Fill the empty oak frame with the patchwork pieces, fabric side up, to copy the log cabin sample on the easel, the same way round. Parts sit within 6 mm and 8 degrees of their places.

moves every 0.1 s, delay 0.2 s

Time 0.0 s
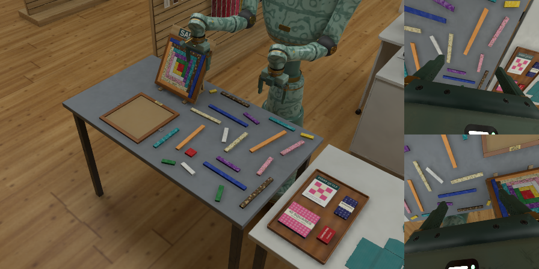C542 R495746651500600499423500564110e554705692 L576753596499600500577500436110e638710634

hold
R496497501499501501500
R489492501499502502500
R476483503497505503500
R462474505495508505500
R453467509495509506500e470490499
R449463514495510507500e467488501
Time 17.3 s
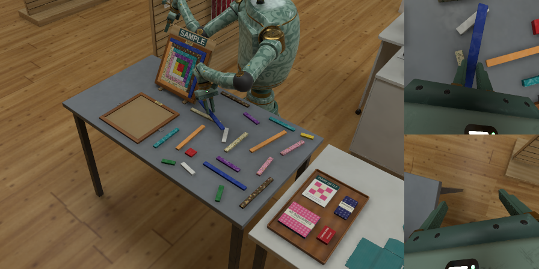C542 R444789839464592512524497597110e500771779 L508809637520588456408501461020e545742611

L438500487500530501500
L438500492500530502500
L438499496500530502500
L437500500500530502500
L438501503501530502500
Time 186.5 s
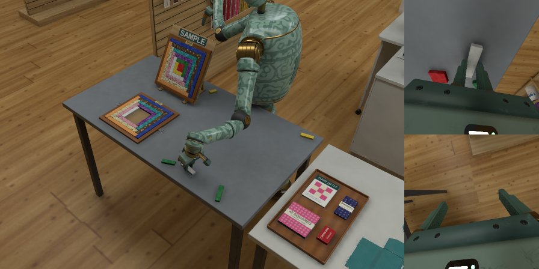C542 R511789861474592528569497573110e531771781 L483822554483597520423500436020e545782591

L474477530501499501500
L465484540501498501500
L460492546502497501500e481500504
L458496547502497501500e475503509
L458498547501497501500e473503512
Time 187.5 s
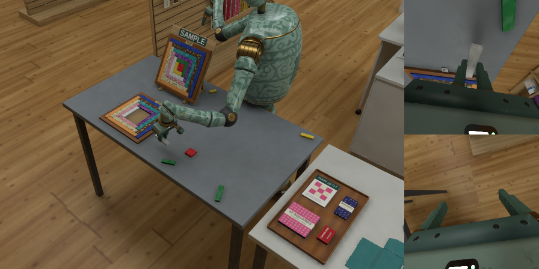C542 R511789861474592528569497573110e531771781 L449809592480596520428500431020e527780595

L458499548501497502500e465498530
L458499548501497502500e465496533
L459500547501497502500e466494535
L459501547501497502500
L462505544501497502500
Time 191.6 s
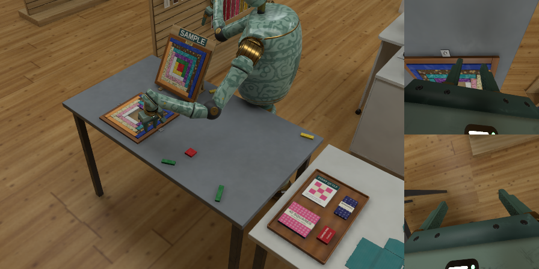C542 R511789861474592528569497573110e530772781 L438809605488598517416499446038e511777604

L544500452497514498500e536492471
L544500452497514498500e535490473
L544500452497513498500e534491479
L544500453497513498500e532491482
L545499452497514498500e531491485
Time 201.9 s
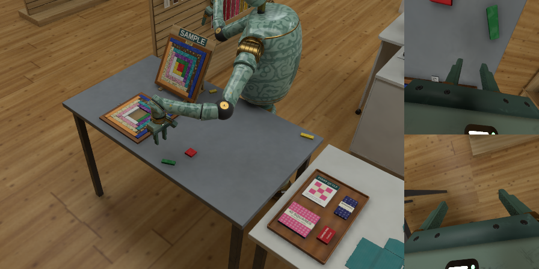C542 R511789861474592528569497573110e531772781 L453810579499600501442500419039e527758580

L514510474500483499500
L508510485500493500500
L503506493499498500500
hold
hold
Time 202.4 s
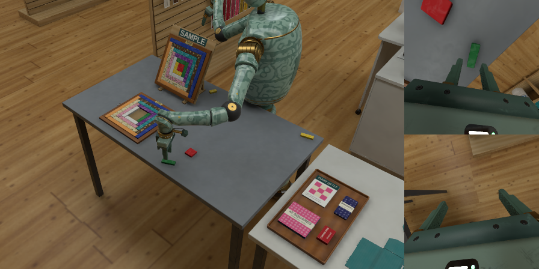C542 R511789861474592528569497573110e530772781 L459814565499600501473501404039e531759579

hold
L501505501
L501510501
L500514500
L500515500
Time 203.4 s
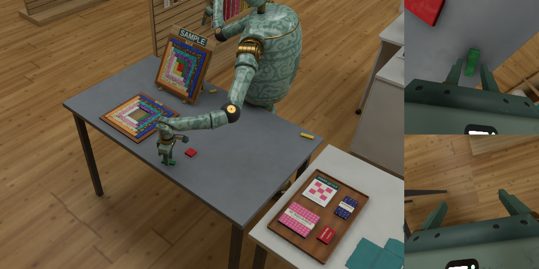C542 R511789861474592528569497573110e530772781 L460823564499600500473500404039e531763581

hold
L500499500500500500473
hold
hold
hold
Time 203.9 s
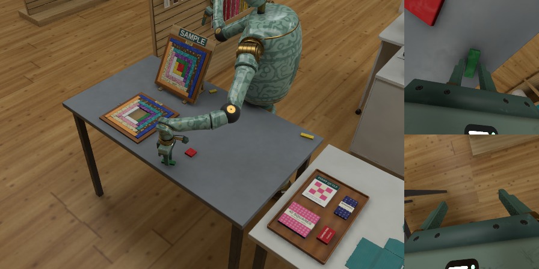C542 R511789861474592528569497573110e530772781 L460823564499600500473500404021e530763581

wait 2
L501492500
L500484502
L496476510500501500500
L491471521500502500500
L484475537501504501500
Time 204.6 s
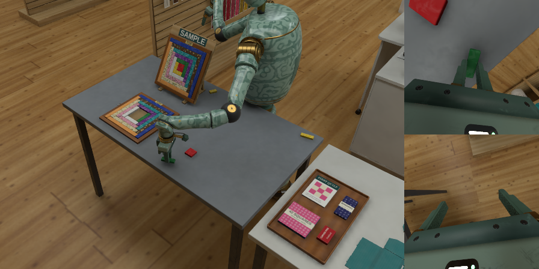C542 R511789861474592528569497573110e530772781 L459819565499600500473500404021e531761580

L479484550501507501500e482497506
L476491556501508501500e477504512
L474496557502508502500e474510517
L474499558502508502500e473514522
L474499559501508502500e471516527
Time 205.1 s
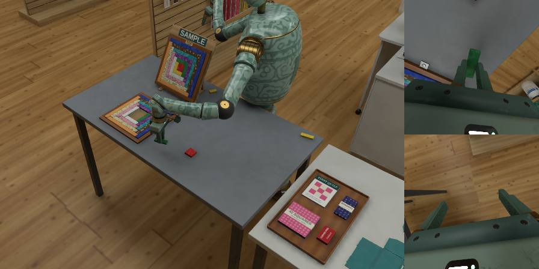C542 R511789861474592528569497573110e531772781 L449809589498600500463500407021e524758581

L475499558501509502500e471516531
L475500558501509502500e471515535
L475500558501508502500
L475500558501508502500
L475500558501508502500
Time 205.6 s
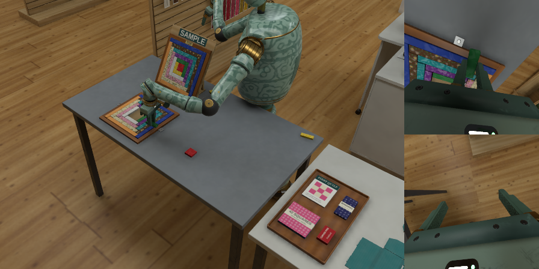C542 R511789861474592528569497573110e531772781 L435809621495600503448500414021e508766597

L476502556501508502500
L478506552501507502500
L481510546501506502500
L487511531501504502500
L493511516501502501500
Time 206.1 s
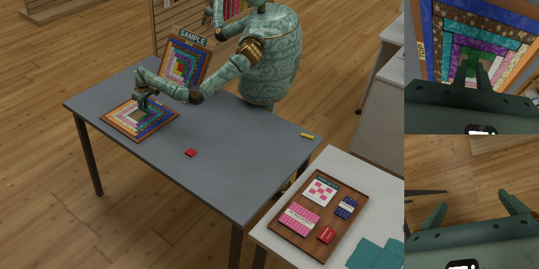C542 R511789861474592528569497573110e531772781 L421811654494600505436500423021e491768625

L498507506
L500502501
hold
hold
L501506499
L501512499
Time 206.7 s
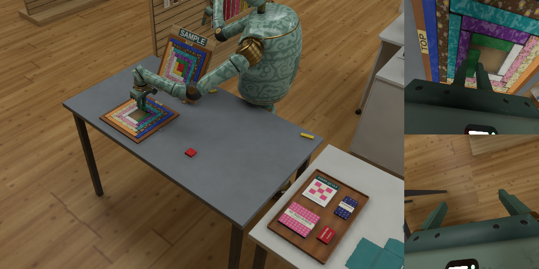C542 R511789861474592528569497573110e531772781 L419814658493600506434500425021e490768629

L501510500
L501506500
hold
L502501499
L501502499498500498500
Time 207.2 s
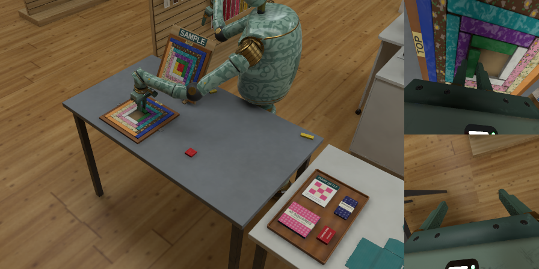C542 R511789861474592528569497573110e531772781 L419819658493600506434500425021e491769629

L501503499496500495500
L501503502496500495500
L502502503497500497500
hold
L500500500500500500510
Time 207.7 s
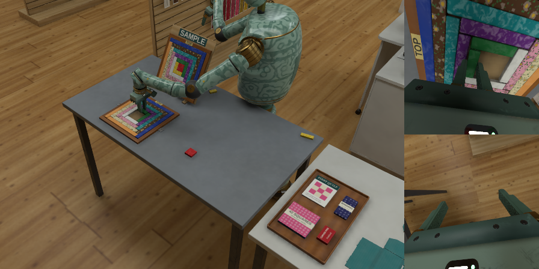C542 R511789861474592528569497573110e531772781 L419820658498600502434500425021e489768633

L499500499500500500509
hold
hold
hold
hold
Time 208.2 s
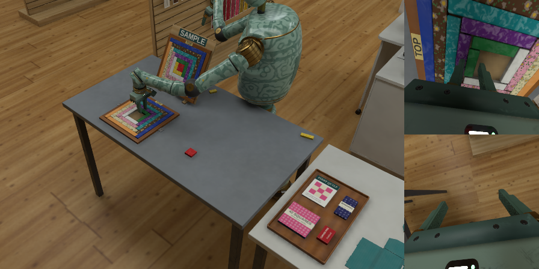C542 R511789861474592528569497573110e531772781 L419821658499600500434500425030e488767634

L501493500
L502484499
L507471494500499500500
L514462488500498500500
L524461480500497500500
L533464472500497499500
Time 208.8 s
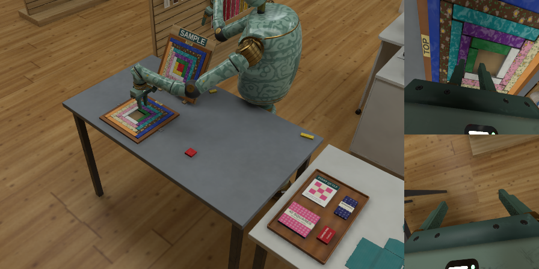C542 R511790861474592528569497573110e531772781 L421811657499600501435500424030e488767631

L539471467500497499500e519486442
L543478464500497499500e525479438
L543486466500497498500e529480446
L538491470e528483458
L527496478501499498500
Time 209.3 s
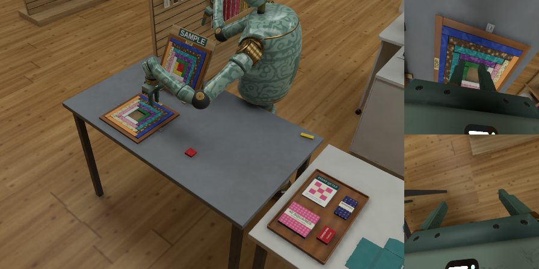C542 R511789861474592528569497573110e531772781 L441796640498600500440498420030e498762604

L517498486
L508499493500499499500
L503500498
hold
hold
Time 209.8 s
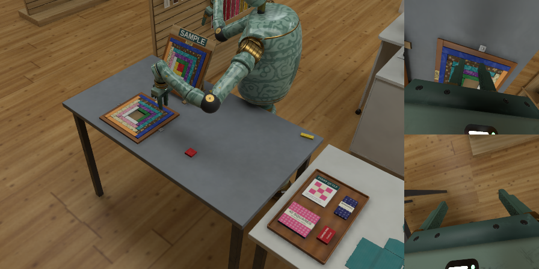C542 R511789861474592528569497573110e531772781 L451794632499600501441500419030e509756590

hold
Le499490496
Le498479492
Le498475491
Le498476493
Le498478495
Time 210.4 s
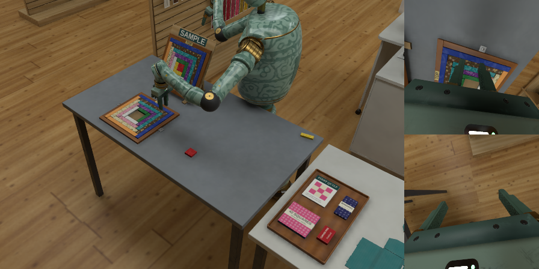C542 R511789861474592528569497573110e531772781 L451794632499600500441500419030e508752588

Le499481496
Le499483497
Le498483498
Le499485498
Le498484499
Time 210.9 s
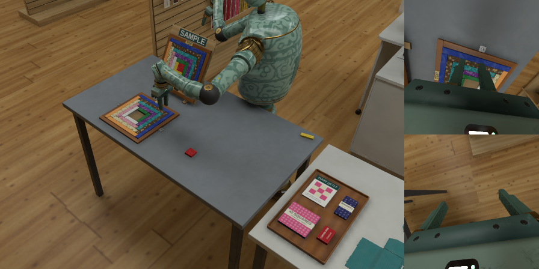C542 R511789861474592528569497573110e531771781 L451794632499600500441500419030e507740586

Le499486499
Le498486500
Le499488500
Le498488501
Le498486501
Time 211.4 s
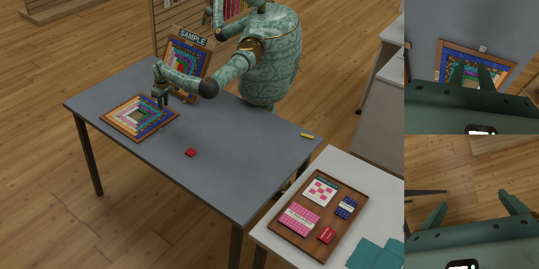C542 R511789861474592528569497573110e531772781 L451794632499600500441500419030e506732585

Le497486502
Le499486501
Le498486502
Le497484503
hold
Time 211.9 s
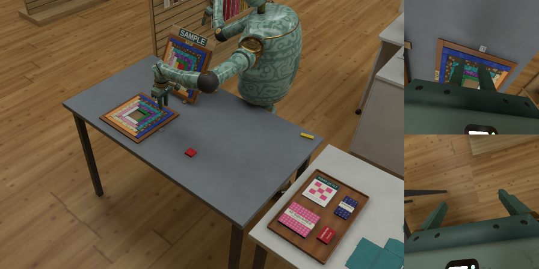C542 R511789861474592528569497573110e531771781 L451794632499600501441500419030e505723586

L500499500
hold
hold
hold
hold
B502495505
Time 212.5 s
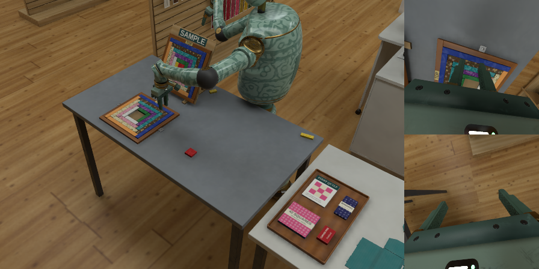C542 R511789861474592528569497573110e531771781 L451794632499600500441500419030e505721586

B506485516
B510472528
B514461539
B517453549
B520447556
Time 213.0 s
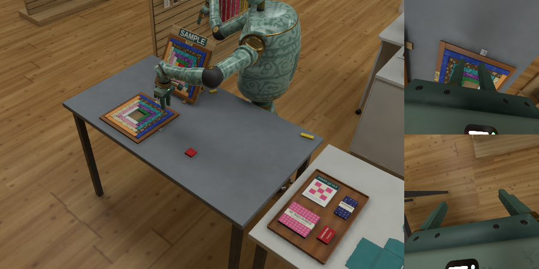C542 R498789866472592526563497578110e524771788 L456794633499600500448500415030e514721592

B522444559
B522443558
B521446555
B519452549
B515460540
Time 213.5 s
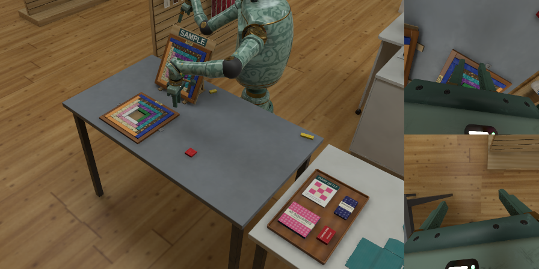C542 R464790874468592520546497589110e508771801 L469794638499600500465500406030e531721606

B510471530
B505484517
hold
hold
hold
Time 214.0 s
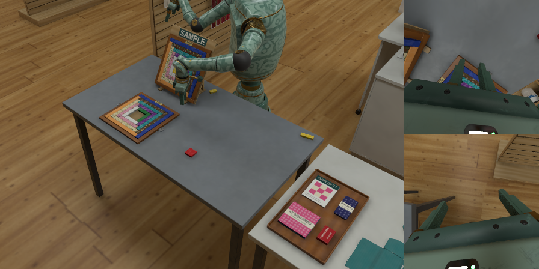C542 R444790876466593516536497593110e493771809 L476794642499600500476500403030e543721619

hold
L508499499
L518500496
L534500493500501498500
L548499492499501496509
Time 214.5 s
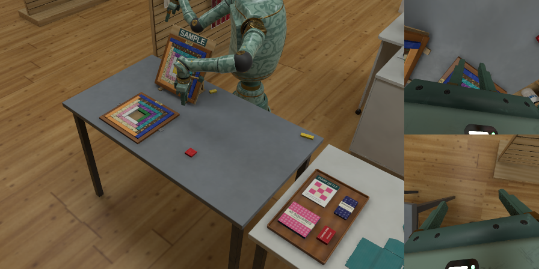C542 R444790876466592516536497593110e493771810 L478794641499600500476500403030e544721619

L557499490498502494500
L562500488498502492500
L565501488498503491500
L566500488498503491500e554523508
L566500488498503491500e554522513
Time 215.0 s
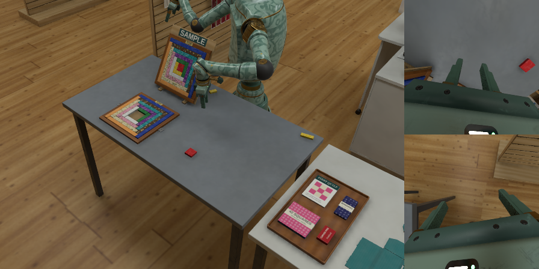C542 R444789876465592516536497593110e493771810 L510794635509600497472499404039e574732616

L565500488497503491500e551515517
L565500488497503490500e551507520
L565500488497503490500e550503524
L565501487497502490500e550500528
L566502488497502490500e548492532
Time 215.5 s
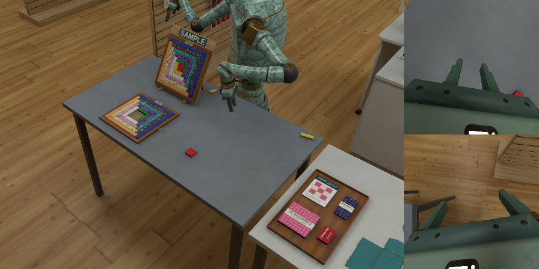C542 R444789876465592516536497593110e494771810 L542794629522597492467500405039e599739624

L566503488497503491500e544480534
L564503488497503491500e539474534
L558503489497503492500e531474532
L551504490497502493500e524474528
L550506491497502493500e509449516
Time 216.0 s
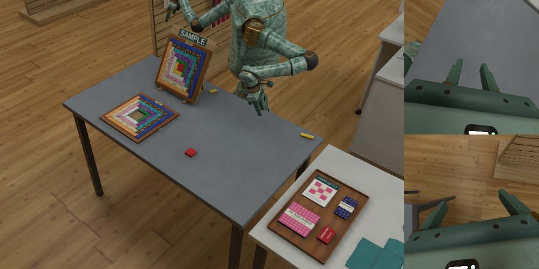C542 R444789876465592516536497593110e493771810 L579796622538591485462500407039e628731646

L552507490497502493500e495426505
L554508489496503493500e485432501
L557511489496503493500e486456501
L558515489497502493500e488475497
L554521490497502494500e486488489
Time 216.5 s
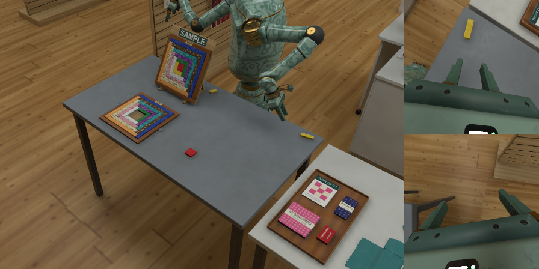C542 R444790876465592516536497593110e493771810 L605801616548585478458500409039e627706650

L545524492497502495500e485499482
L528521495498501497500e486505482
L512516497e488506484
L503510499e492505490
hold
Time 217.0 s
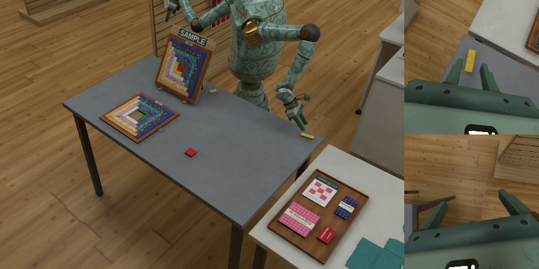C542 R444789876465592516536497593110e493771810 L628813612554579473455500411039e618701642

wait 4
L500500501
hold
hold
hold
L500505500e497504495
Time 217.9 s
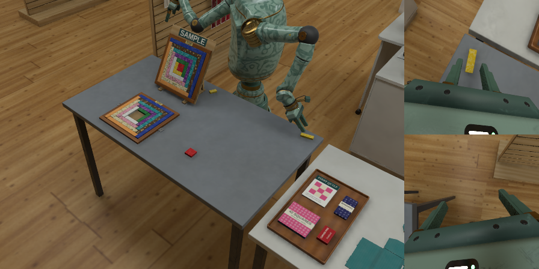C542 R444789876465592516536497593110e493771810 L628814612554579473456500410039e618701641

L500511500500501500500e493507490
L500515499e490510487
L500515499e493512489
L500513500e496511492
L500510500e498509495
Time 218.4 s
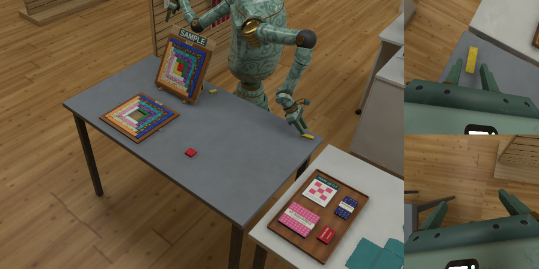C542 R444789876465592516536497593110e493771810 L628819612554579472455500411039e615704637

L500506500
L500502500
hold
L500500500500500500473
hold
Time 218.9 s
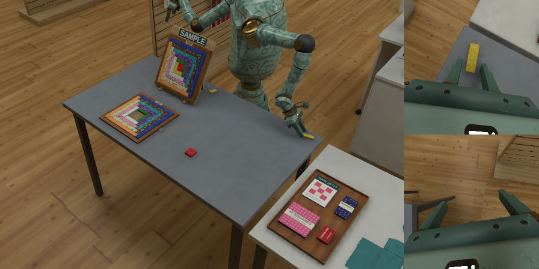C542 R444789876465592516536497593110e493771810 L628823612554579473455500411039e614708635

hold
hold
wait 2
L501492501
L498483500
L485475497500501500500
